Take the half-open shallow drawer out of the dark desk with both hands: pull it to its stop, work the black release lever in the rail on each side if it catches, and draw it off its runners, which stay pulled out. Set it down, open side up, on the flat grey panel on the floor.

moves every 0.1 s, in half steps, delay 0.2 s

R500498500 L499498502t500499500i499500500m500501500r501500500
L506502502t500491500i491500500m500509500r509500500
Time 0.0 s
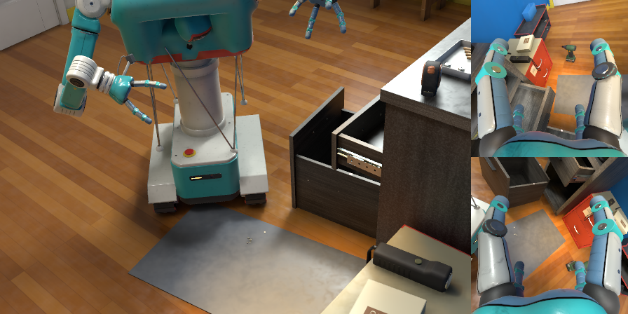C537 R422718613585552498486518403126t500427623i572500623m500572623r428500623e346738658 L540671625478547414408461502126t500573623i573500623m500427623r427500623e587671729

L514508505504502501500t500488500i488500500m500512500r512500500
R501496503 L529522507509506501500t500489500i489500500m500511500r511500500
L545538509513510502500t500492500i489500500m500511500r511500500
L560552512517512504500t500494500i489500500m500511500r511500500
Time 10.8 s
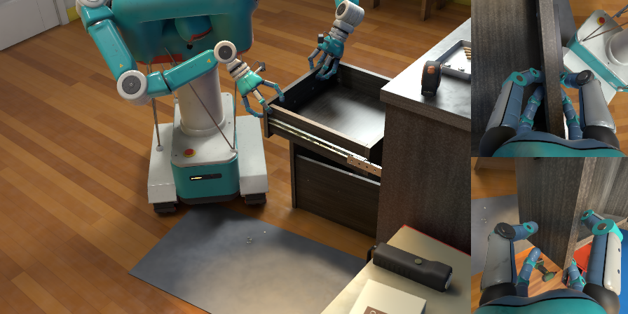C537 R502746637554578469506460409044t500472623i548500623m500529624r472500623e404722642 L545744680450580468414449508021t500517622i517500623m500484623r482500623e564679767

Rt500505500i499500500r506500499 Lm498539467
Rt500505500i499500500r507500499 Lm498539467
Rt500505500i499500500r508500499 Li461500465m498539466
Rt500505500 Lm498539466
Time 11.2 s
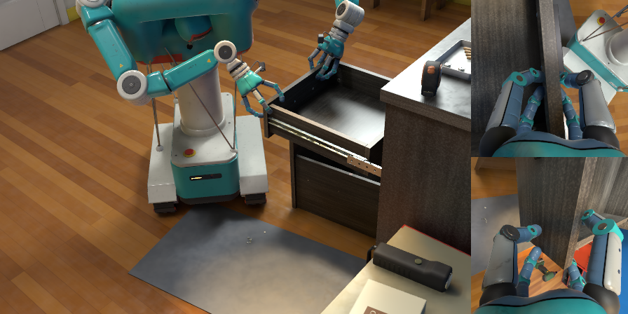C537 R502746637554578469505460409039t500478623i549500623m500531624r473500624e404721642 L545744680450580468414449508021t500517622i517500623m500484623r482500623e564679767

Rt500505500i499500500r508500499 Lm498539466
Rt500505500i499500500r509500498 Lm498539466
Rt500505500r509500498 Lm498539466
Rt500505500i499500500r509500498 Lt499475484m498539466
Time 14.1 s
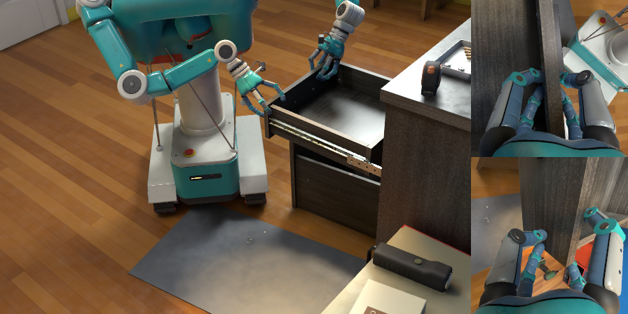C537 R501746637552580469505461408021t500496617i550500623m500530624r480500628e405721642 L545744680450580467414450508021t500517622i517500623m500484623r482500623e564679766

Rt500492500i456500486r526500486 Lt499475484m497539466r534500475
Rt500485503i460499488m500459473r490500501 Lt499475484m497539466
Rt500485503i463499489m499459473r493500499 Lt499475484m497539466
Rt500481504i470497491m498461473r493500499 Lt500473482i462500468m500538468r536500471
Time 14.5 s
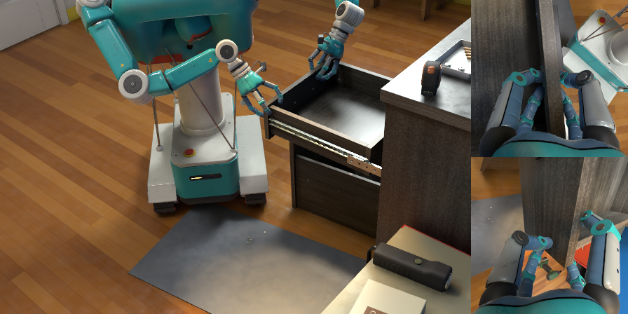C537 R502746637551581470504464407023t500492616i540500622m500528623r478500628e406721642 L545744680450580468414449508021t500518622i517500623m500484623r482500623e564679766

Rt500480503i475496492m498462473r493500498
Rt500480503i484494495m497469476r492500499
Rt500480500i492493496m496475479r489500499
hold
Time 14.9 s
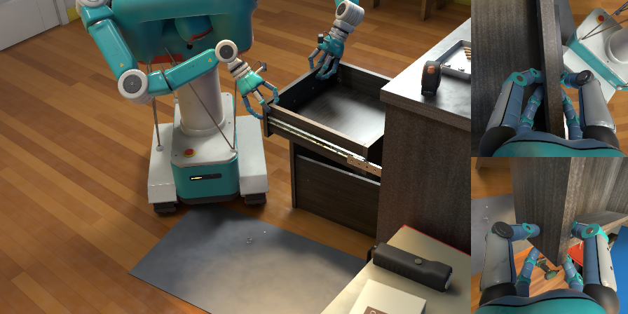C537 R502746636553579468504460408033t500467620i522500618m500514618r469500626e405721642 L545744681450580469414450509020t500518622i516500623m500484623r482500623e563679767

hold
hold
hold
hold
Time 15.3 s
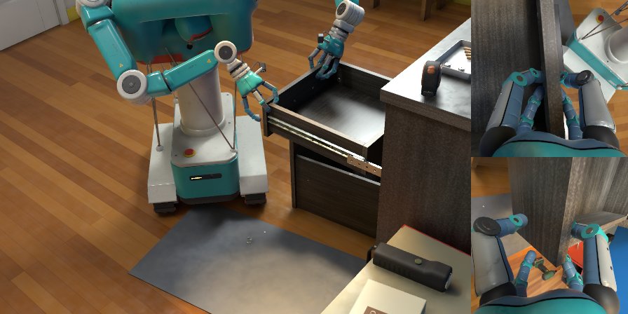C537 R502746636554578468505459409046t500453619i522500617m500513617r459500626e404721642 L545744681449580469414450509020t500518622i516500623m500484623r482500623e563679767

R500500510t500506504i510500506m500511506r512500498
R503502507504498501500
R504504501506498502500t500506503r511500498
R506504495506500502500t500505500r509500498
R504502493505500503500t500505500r503500499
R504502493503500502500t500505500
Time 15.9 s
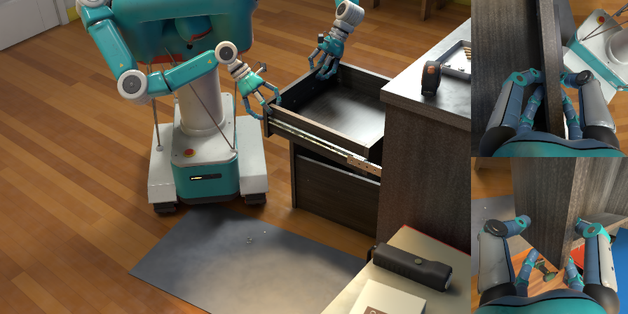C537 R503747635553580471505462407050t500460623i533500623m500524623r468500624e405721642 L545744680450580468414450509020t500517622i516500623m500484623r482500623e564679767

Rt500505500
Rt500505500
Rt500505500
Rt500504499i492500498m500493497r509500497
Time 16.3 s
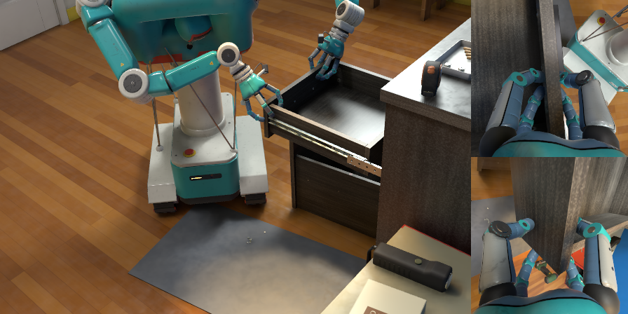C537 R503747634552581472506464407044t500466623i532500623m500524623r468500624e406720642 L545744680450580467414450509020t500517622i516500623m500484623r482500623e564679767

Rt500516495i476500491m500477489r526500489
Rt500526488i463500480m500465477r539500478
Rt500528486i466500479m500467476r541500474
Rt500529485i473500484m500473480r536500476
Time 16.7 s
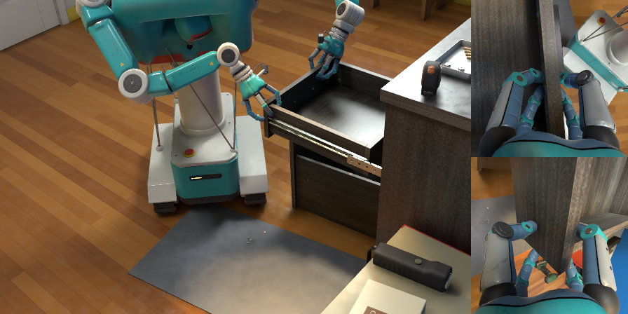C537 R503747634551581472506464407032t500469622i521500619m500514619r474500622e406720642 L545744680450580467414450508020t500517622i516500623m500484623r482500623e564679767

Rt500526487i471500482m500473479
hold
hold
hold
hold
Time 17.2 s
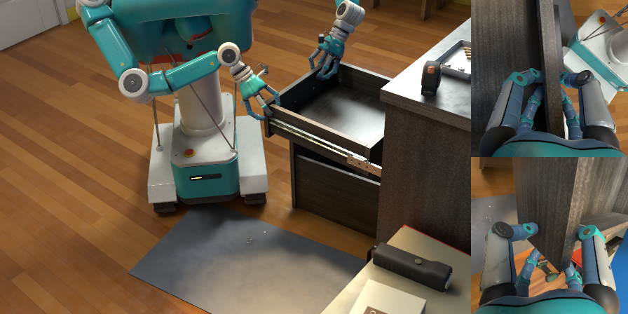C537 R503748634550582472507465407028t500471621i521500619m500512619r477500622e406720641 L545744680450580467414450508020t500517622i516500623m500484623r482500623e564679767

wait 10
L494496498t500486492i478500487m500522487r521500488
R504492505 Lt500501500i499500500m500501500r501500500
R505490506 Lt500501500i502500500m500498500r499500500
R505486506 Lt500502500i503500500m500497500r498500500
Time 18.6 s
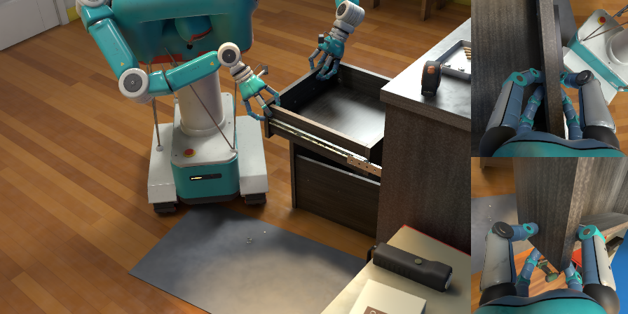C537 R502748634550582472507464407027t500471621i521500619m500512619r477500622e406720641 L545744680450580468414449509023t500519623i517500623m500483623r481500623e564679767

Lt500503499i504500499m500497499r497500499
R503482502 Lt500508500i509500499m500492499r492500499
R503482502 L501494506t500517500i519500499m500482499r484500500e495506504
L502486504t500523500i530500498m500471498r478500500e490514508
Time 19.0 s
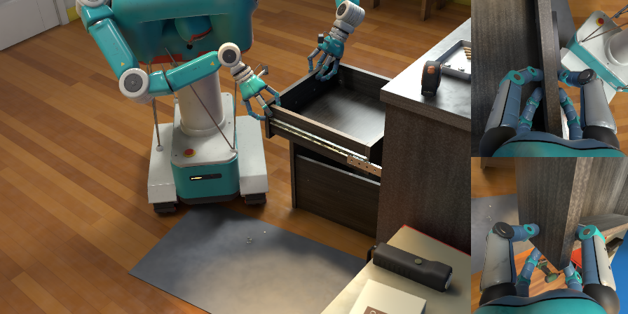C537 R503748634550582473508464407024t500473620i522500620m500511619r478500621e406720641 L545743680449580468415449509035t500524622i523500623m500476623r476500623e564679766

Rt500522490i469500480r533500477 L504476505t500520501i525500500m500473499r479500501e486514510
L505466506i514500500m500485500r485500500e488504511
L508458506i504500501m500496501e490502508
L514452505503500499500t500502500e493510503
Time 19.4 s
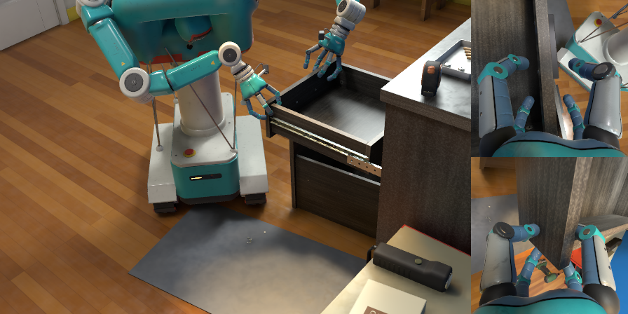C537 R503747634550582473508464407024t500473620i522500620m500511619r478500621e407719642 L546739680449580468415449509082t500546623i548500623m500451622r456500623e562681768

L527448499506500499500e505506496
L539444493508500498500i499500500e521508480
L555446487513500499500m500501500e540494462
L568450481518500498500
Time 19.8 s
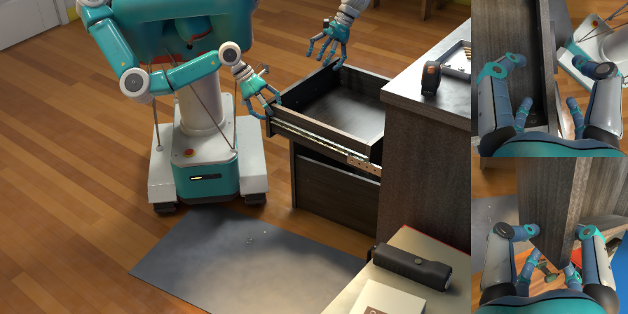C537 R503747634550582473508464407024t500473620i522500620m500511619r478500621e407719641 L553727680449582472414449506083t500548623i548500623m500452623r452500623e563683767

L577460475523502499500
L584472472526502498500
L587488467524500497500
L588502466524500497500
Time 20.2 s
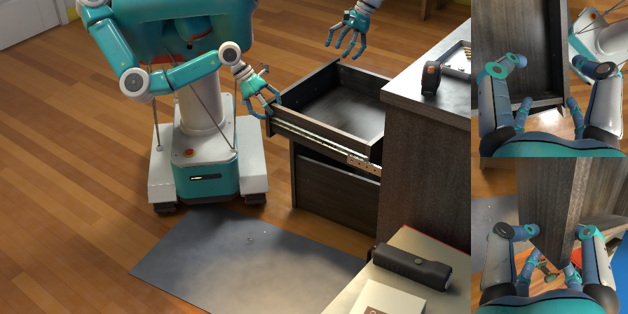C537 R503747634550582473508464407024t500473620i522500620m500511619r478500621e407719641 L568720675450585485414449499082t500548623i548500623m500452623r452500623e576675753

L587516465524500497500e546464408
L581526463522502496500
L570532468519500496500
Ri468501479m501475479r533501477 L558532472514500497500
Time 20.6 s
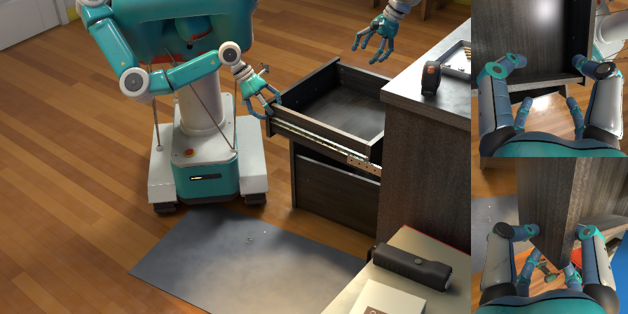C537 R503747634550582473508464407024t500473620i522500620m500511619r478500621e407719642 L587723667451587501413452490082t500548623i548500623m500452623r452500623e585668734

Ri468501479m501475479r533501477 L540522481508500498500
Rm501475479r533501477 L524512490504500498500
Rm502475479r533501477 L512504496
Ri468501478m502475479r533501477
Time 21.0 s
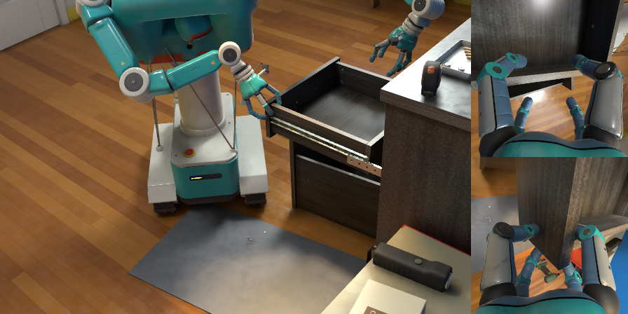C537 R503747634550582473508464407024t500473620i522500620m500511619r478500621e407719642 L596729662452587508413453487082t500548623i548500623m500452623r452500623e588666721

Ri468501478m502475479r533501477
Ri468501478m502475479r533501477
Ri468501478m502475479r533501477
Rt500521490i468501478m502475479r533501477
